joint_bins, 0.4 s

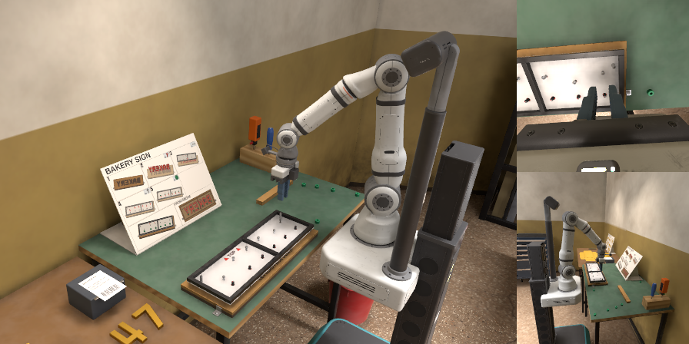R joints -23 1 135 0 44 21, 363 129 968, 0 0 -100, 3 -100 0, 18. Torso joints 461. Base. Camera -340 1349 1762, 49 -74 -45, -82 -58 6

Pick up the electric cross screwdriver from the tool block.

128 128 128 128 128 128 41 156 128 128 128
